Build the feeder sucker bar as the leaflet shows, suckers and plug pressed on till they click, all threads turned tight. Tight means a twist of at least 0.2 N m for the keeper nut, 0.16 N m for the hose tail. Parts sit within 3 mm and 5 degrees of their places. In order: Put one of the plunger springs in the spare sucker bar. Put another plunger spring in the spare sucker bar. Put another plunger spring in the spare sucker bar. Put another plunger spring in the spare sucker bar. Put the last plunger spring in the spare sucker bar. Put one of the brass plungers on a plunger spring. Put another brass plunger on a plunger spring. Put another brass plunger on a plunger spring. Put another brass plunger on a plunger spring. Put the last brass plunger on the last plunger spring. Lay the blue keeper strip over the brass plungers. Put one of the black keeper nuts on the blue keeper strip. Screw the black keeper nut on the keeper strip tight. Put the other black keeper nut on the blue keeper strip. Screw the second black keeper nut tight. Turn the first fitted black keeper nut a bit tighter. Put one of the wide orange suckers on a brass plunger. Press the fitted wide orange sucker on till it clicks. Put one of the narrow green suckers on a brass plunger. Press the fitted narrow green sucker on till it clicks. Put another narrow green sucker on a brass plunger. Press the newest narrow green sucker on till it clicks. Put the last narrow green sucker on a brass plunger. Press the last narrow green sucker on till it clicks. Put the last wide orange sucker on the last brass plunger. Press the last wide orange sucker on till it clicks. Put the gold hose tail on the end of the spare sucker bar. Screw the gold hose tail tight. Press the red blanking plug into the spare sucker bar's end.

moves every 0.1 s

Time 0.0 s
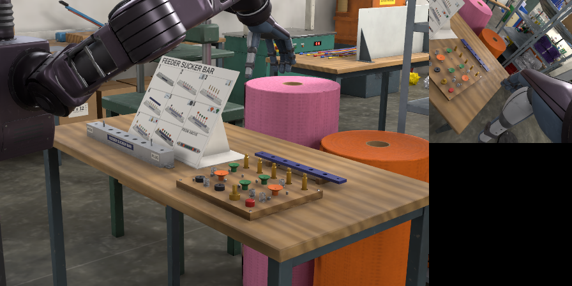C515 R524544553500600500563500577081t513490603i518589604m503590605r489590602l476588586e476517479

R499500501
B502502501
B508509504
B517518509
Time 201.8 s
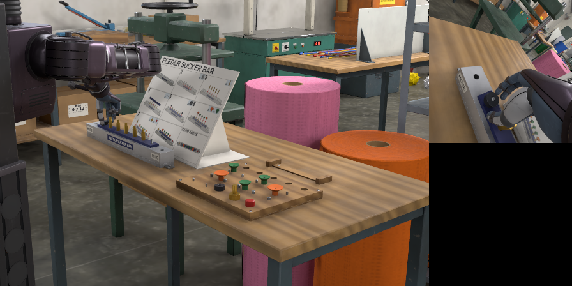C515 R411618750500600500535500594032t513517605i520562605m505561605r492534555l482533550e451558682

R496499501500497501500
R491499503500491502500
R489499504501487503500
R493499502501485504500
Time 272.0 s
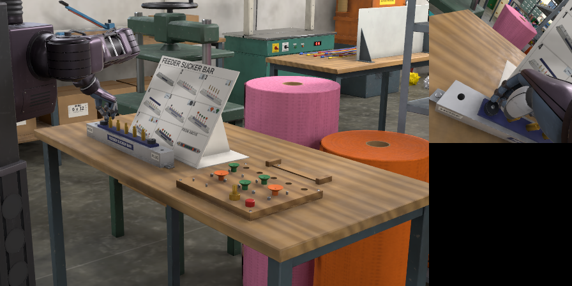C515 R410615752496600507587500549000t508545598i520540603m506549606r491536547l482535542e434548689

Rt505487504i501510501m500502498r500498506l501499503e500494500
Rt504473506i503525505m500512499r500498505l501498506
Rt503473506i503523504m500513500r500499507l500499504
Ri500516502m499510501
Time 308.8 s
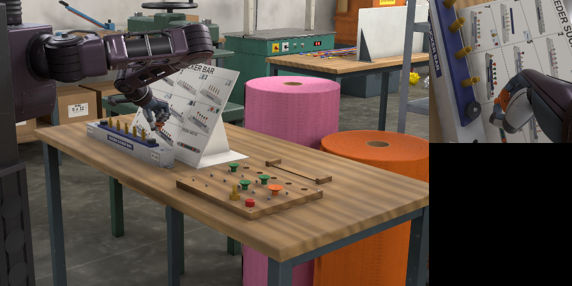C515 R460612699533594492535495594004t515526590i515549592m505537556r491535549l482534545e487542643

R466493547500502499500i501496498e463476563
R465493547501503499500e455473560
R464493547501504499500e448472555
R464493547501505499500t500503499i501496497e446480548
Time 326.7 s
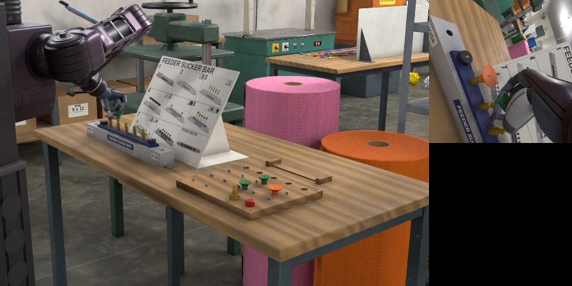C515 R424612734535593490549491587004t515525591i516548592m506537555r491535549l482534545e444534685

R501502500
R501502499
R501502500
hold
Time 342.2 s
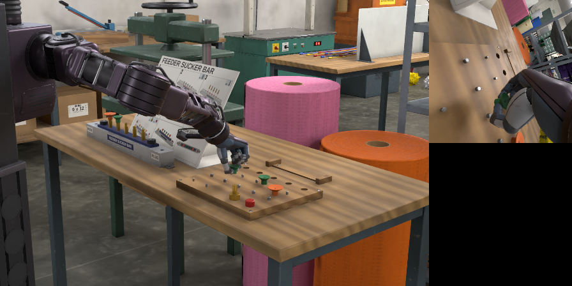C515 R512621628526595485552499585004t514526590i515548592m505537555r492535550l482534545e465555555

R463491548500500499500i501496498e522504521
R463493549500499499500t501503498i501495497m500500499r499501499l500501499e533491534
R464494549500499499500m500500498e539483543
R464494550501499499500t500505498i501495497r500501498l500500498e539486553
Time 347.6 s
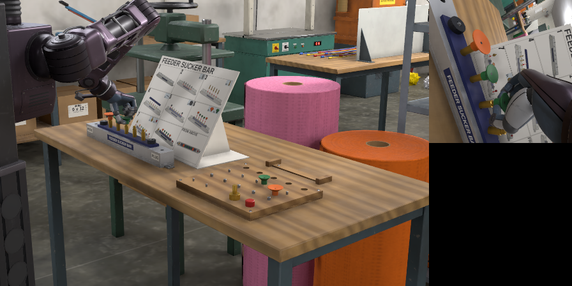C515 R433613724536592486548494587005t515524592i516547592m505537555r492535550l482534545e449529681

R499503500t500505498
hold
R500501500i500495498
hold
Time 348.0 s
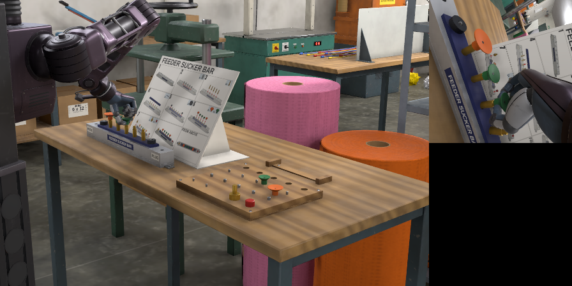C515 R433614724536592486549494587005t515525591i515547592m505537556r492535550l482534545e449530681

hold
Rt501502499i501498499
Rt499500500i501500500
Rt500498500i500502500
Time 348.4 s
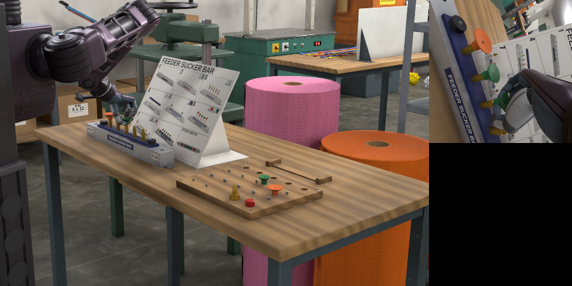C515 R433614724536592486549494587006t515524591i516548593m505537556r492535550l482534545e449530681

Rt499495500i499504499
Rt499490499i498513499m500500502r500500501l500500501
Rt498485499i498517499m500499504r500500502
Rt499492500i499513500m500500505r500500503l500500501
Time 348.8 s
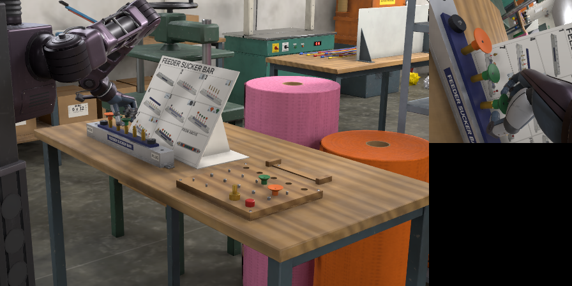C515 R433614724536592486549494587021t513515591i514559592m505537557r492535551l482534546e449530681

R498500499t500498500i499506500m500500504r500500502l500500501
Rt500502500m500500503r500500502l500500501
Rl500500501
R499495499500500502500t499494504i499511507l500500501
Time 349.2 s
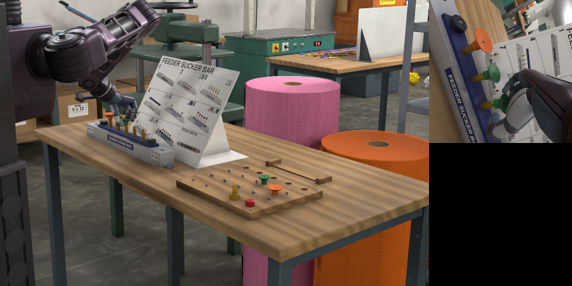C515 R433614724536592486549494587026t513513591i513565592m505537562r492535553l481534547e449530681

R500488499502500506500t499489508i499511508r500500501l500500501
R501482499503500509500i500509506l500500501
R501479499504500510500t500495504r500499502l501499502
R496483493503499510500l501499502
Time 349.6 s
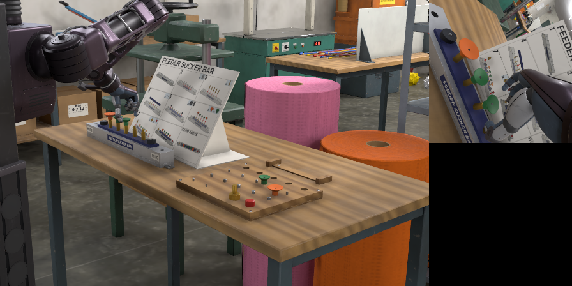C515 R433608723524597490549497587042t512502599i513577600m505537562r492535555l482534549e455526677

R487491483504499510500r500499501e513492488
R483499477503500510500e511497491
R484503479503500510500e512502492
R489506486502500508500
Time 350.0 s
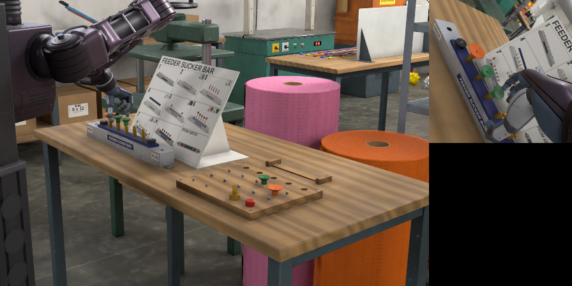C515 R428607717512599494549499587041t513502599i513577600m505537562r492534555l482533550e460524673

R495510493501500505500
R498512498
R499514498
R499516499
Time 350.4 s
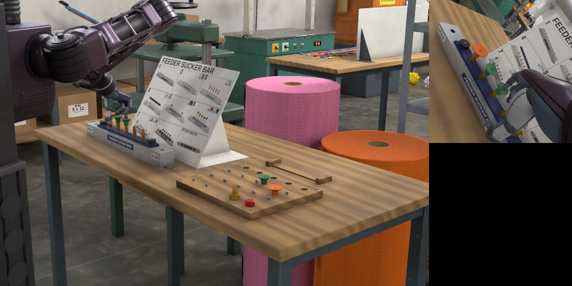C515 R426609715509600498549497587043t513502599i511579598m505537562r492534555l482533550e462527672

R500516499i501497502
R501516499i502496503
R501515499496500501500i503495504
Ri503494505
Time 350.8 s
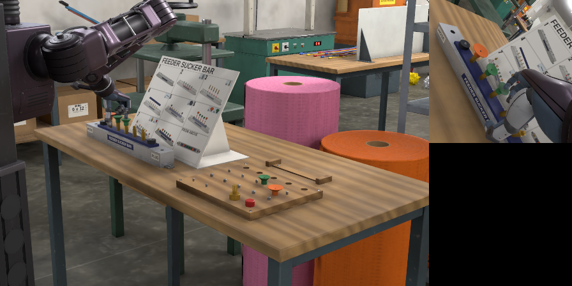C515 R426609715510600501548495587043t513502599i511580597m505537562r492534555l482533550e462528673

Ri503493505
Ri504492505
Ri504489505
Ri505488504
Ri505487504
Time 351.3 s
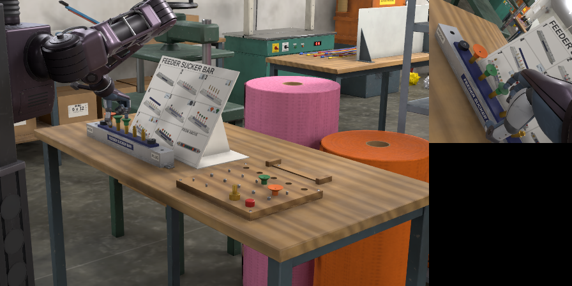C515 R426609715510599501548494587044t513502599i511582599m505537562r492534555l482533550e462528673

R501510499i505486503
R501499499i505485503
R502483499e502480491
R504465498i502488501e502468484
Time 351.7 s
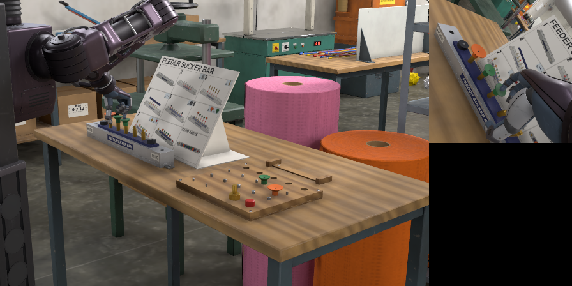C515 R427607715509600498549498587038t512502599i516570602m505537562r492534555l482533550e462525671

R515460494497500500500t501509493i499493490e512469474
R532475488t501511492i498498490e523483467
R547494482498501499500t500508494i497502494
R551505477498501498500t500505497i498502498m500500499r500500499
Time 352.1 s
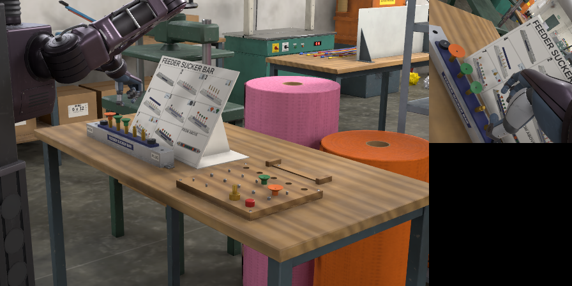C515 R435596712509600496549500587026t513511593i514564593m505537562r492534555l482533550e470517659

R547509471t500501499i499500499m500500501r500499500
R541510465498500497500t500501499e527507457
R538510461498501497500i500500499m500500501r500500501e527513453
R536510459498501497500e527522447
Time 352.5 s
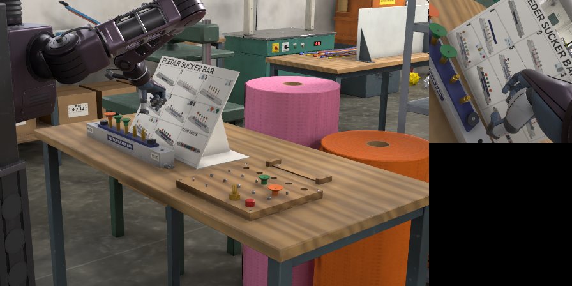C515 R456600698512599493549500587024t513514591i513565592m505536563r492533555l482533550e482521641

R536511457498501497500e528533437
R534510457498500497500e521540432
R533510456498501497500e514543426
R533510455499501497500e503544423
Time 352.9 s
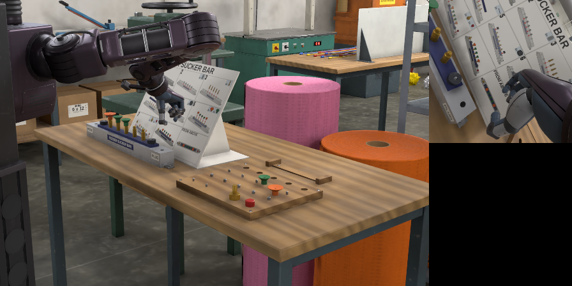C515 R471604680515598491550501587024t513514591i513565592m505536563r492534556l482533550e491536614

R533510455499501497500e494540422
R533510455498501496500e485533426
R534510457498501496500e478525434
R535510457498501497500e474519439
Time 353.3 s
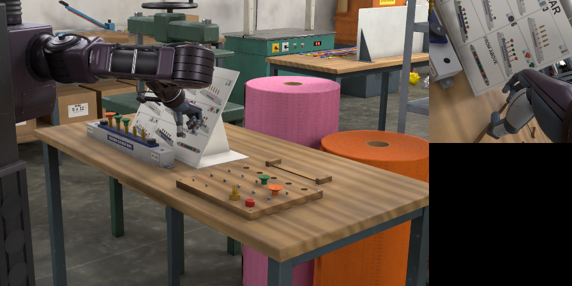C515 R485608662520597489551500586024t513514591i513565592m505536563r492534556l482533550e486549585

R537510458498501497500e472511447
R538510459498501497500e472507457
R540510462498501497500e474506463
R542510464
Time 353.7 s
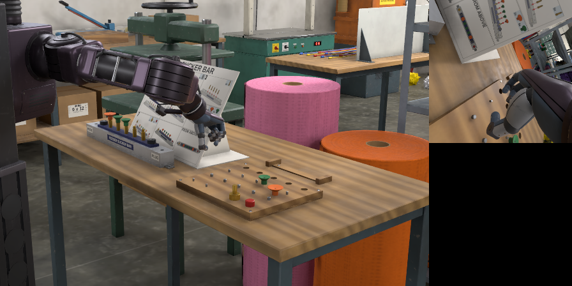C515 R498612647522597486552500585024t513514591i513565592m505536563r492534556l482533550e475553566

R544510468499500498500
R547510471499500498500
R548511475499500498500
R549513478e505500506
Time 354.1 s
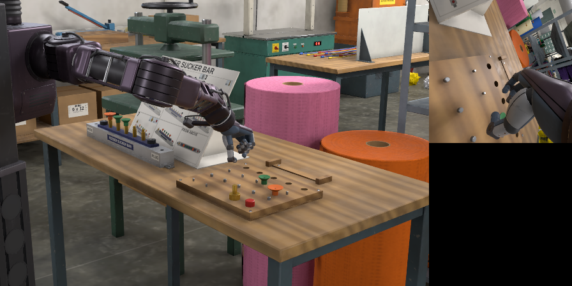C515 R519617633525596485552500585024t513514591i513565592m505536563r492534556l482533550e472552562

R542514483
R531516487
R517513493
hold
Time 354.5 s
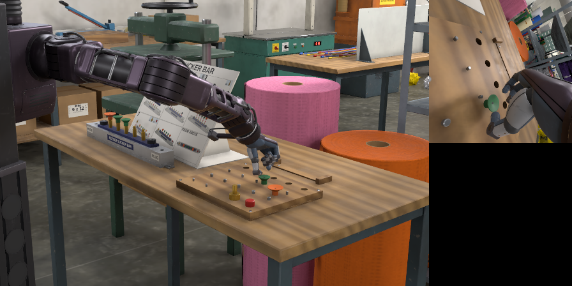C515 R533623627525596485552500585024t513514591i513565592m505536563r492534556l482533550e475552565

hold
hold
hold
hold
R499500502
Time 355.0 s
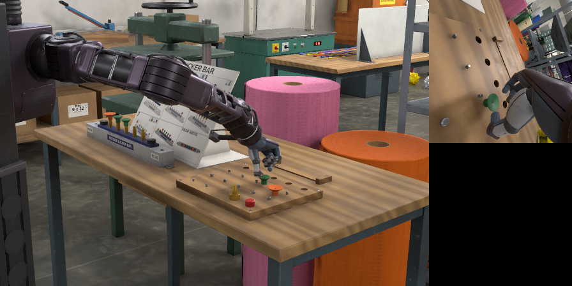C515 R533623627525596485552500585024t513514591i513565592m505536563r492534556l482533550e475552565

hold
hold
hold
R499505501
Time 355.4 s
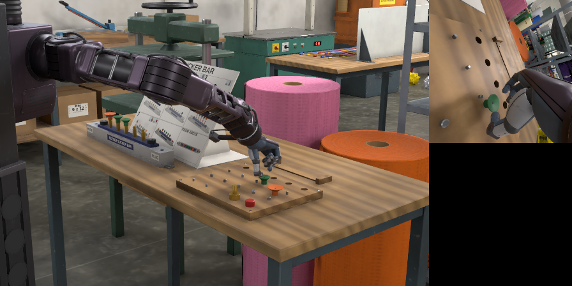C515 R533623628525596485552500585024t513514591i513565592m505536563r492534556l482533550e475552565

R498510501
R499513501
R499512501
R499510501
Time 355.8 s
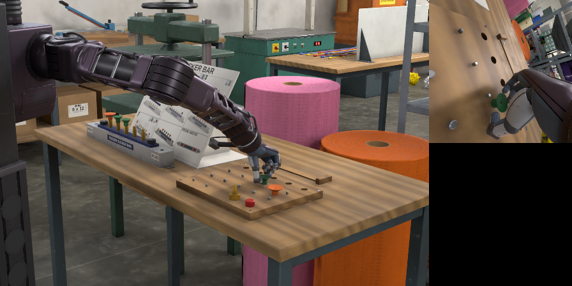C515 R533628628525596485552500585024t513514591i513565592m505536563r492534556l482533550e476552567

R499508501
hold
R499502500
hold
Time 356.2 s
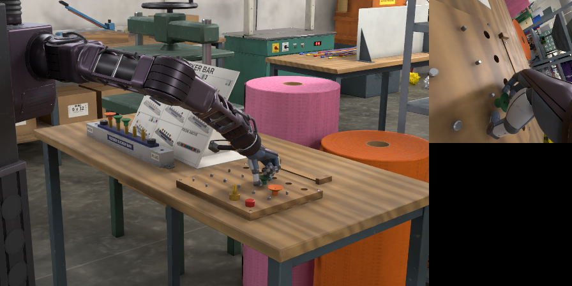C515 R533629628525596485552500585024t513514591i513565591m505536562r492534556l482533550e477552568

Rt501504500i501495500
hold
Rt501504500
Ri500495500
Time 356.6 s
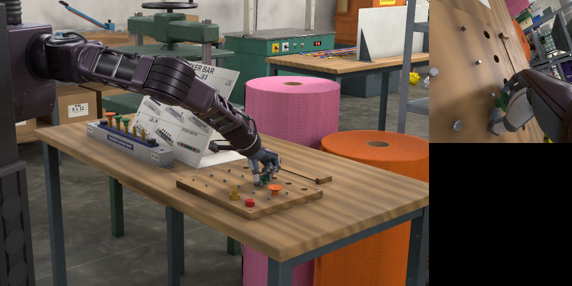C515 R533629628525596485552500585018t514518591i514561591m505536562r492534556l482533550e477552568

Ri500495500
Rt500501500i500495500
Rt500503500i500495500
Rt500504500i500495501
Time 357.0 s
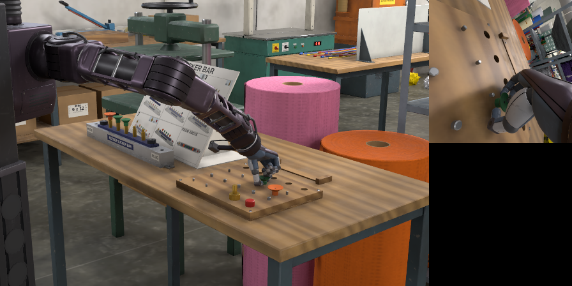C515 R533629628525596485552500585013t514520591i515555591m505536562r492534556l482533550e477552568

Rt501504500
Rt501504500i501495500
Rt501503500i501495500
Rt500503500i501495500
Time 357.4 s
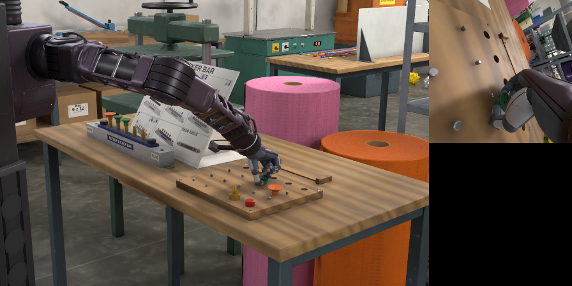C515 R533629628525596485552500585006t515524591i515550592m505536562r492534556l482533550e477552568

Rt499499499i500495500
Rt500500499i500499499r500500499
Rt500503498i500497498m500500499r500500498l500500499
Rt501507497i501496497m500500497r500500497l500500498
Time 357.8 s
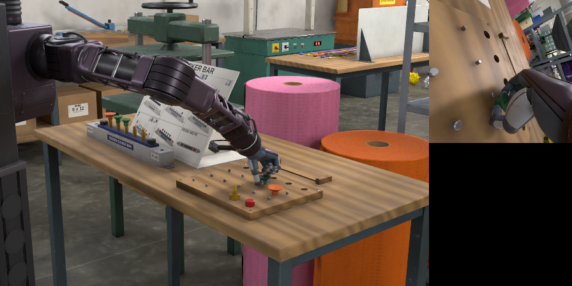C515 R533630628525596485552500585005t515525590i515548591m505536561r492534555l482533549e477552568

hold
Rt501506498i501494497m500500497r500500498l501500498
Rt500503500i500496499m500500497r500500498l501500498
Rr500500498
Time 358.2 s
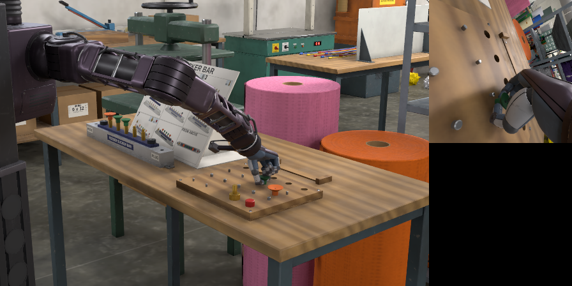C515 R533630628525596485552500585003t515526590i516547591m505537558r492534552l483533547e477552568

Rt500502500i500497500m500500497r500500498l500500498
R499498501t501503499i501497499r500500498l500500498
R497490501t501504498i501496498m500500498r500500498
R492480502m500501498r500501498l500501498
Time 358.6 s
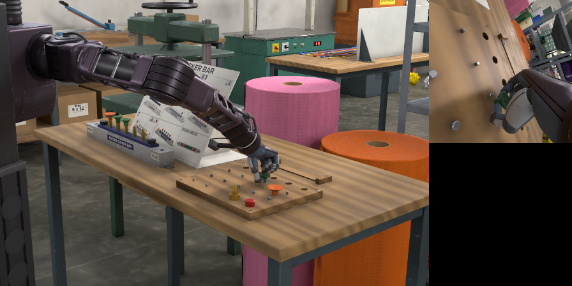C515 R532627628525596485552500585003t515526590i516547591m505537555r492534550l482533545e476552567

R474477504500500499500t500501499i500498499l500501499
R457481508m500501500l500501500e482505480
R448486515500499499500m500500501r499501500e484508483
R448491522500498499500t500502499i501497498e493508494
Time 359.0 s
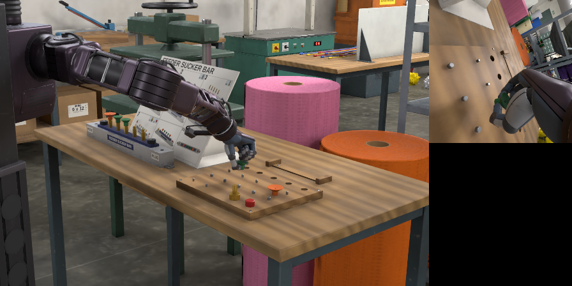C515 R516620632527595485551499586003t515526590i515547591m505538554r492535549l482534544e470553560

R452494530500498499500t500503499i501496498e504506505
R456494537500498499500t500504499m500500499r500501499l500500499e516500517
R460494541i501495497e527492530
R462494544501498499500t501505498i501494497e532489542
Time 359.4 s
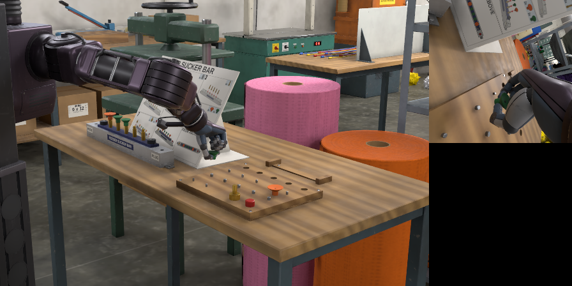C515 R500618644529595486550498587003t515526590i516547591m505537554r491536548l482534544e475554566

R463495546m500500499r500501499l500501499
R464495547501498500500t501507498i501493497
R466494548500498500500
R466494548500497499500
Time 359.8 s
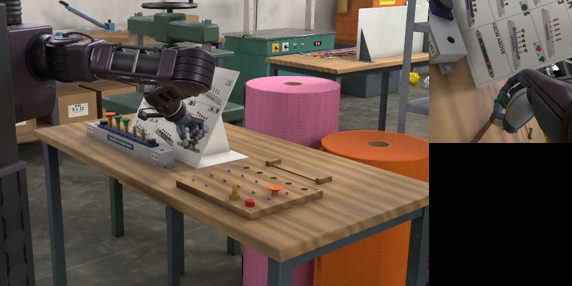C515 R485615665530595487547497588002t515527590i517546591m505537553r492536547l481535543e488550589

R467493548
R466494548501498499500e509492575
R466494548501498499500
R465493547501498498500e491464585
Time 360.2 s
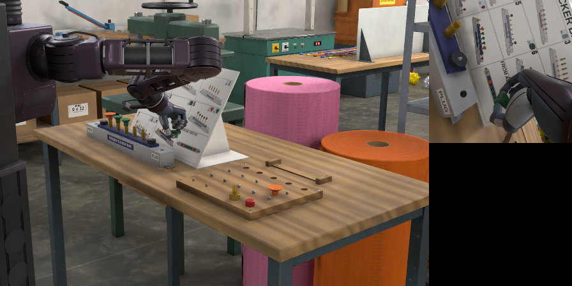C515 R471613684532594489545495589002t515527590i517546591m505537553r492536547l481535543e492547619

R465493546500498499500e479459585
R465492545500498498500t501506498e472462576
R461493544t501505498i500495497e466474567
R460493541501499499500t501506498i500494497e457474563
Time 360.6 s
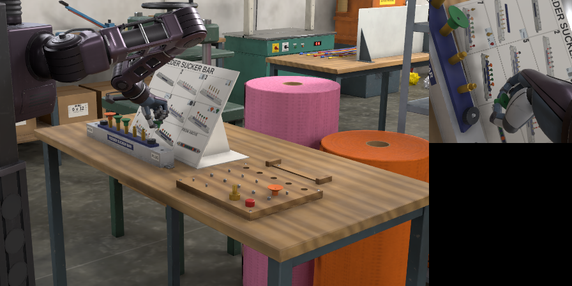C515 R457610702534594490543494590002t515527590i516546591m505537553r492536547l481535543e482533651

R456495537t501507497i500493496e452474557
R454496532e446475551
R463503522500499500500t501506498i501494497e459488536
R476509513t501507497
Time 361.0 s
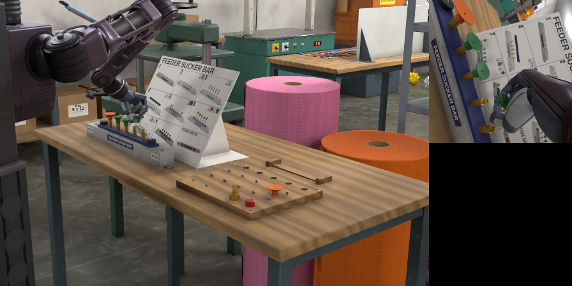C515 R442611713535593490542494590002t515527591i516546592m505537553r492536547l481535543e462524671

R488508506t500505498
Rt500503499i501496498
Ri501497498m500500501r500499501l501499501
Rm500500502l501499502
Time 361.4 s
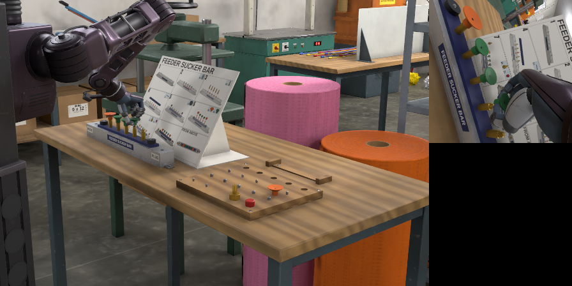C515 R440612715534594491542494591004t515526591i516547592m505537553r492536548l482535543e460526674

Rr500499502
Rm500500502
R499500499
hold
R500499499
R500499499
